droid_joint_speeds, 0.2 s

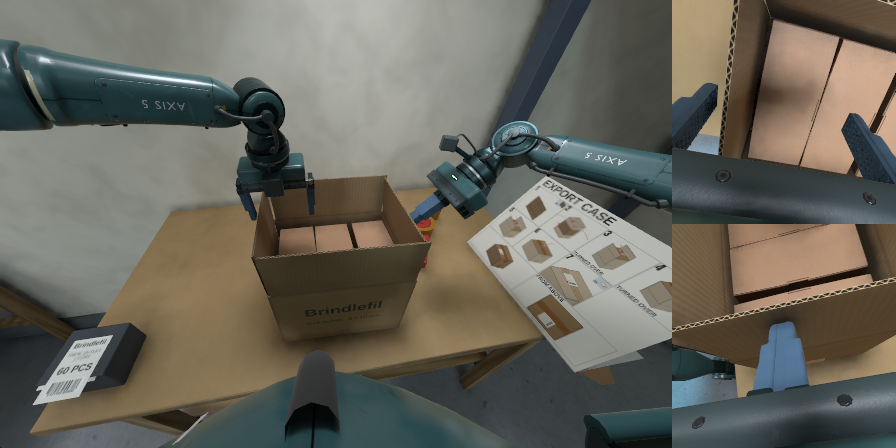R joints 98 62 -99 97 -45 67 -69, 460 -192 299, -5 71 -71, 100 8 0, 0. L joints 118 22 -114 92 -71 75 67, 496 80 308, 13 0 -99, 8 -100 1, 110. Torso joints 482. Base. Head -4 41. Camera 113 -6 598, 75 -5 -66, -7 -100 0

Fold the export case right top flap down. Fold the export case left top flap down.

[-0.08, -0.19, -0.01, 0.15, -0.11, -0.29, 0.22, 1.00, -0.04, -0.19, 0.05, -0.15, 0.03, 0.02, 0.05, 0.00, 0.000, 0.000, 0.000, 0.00, 0.00, 0.00]
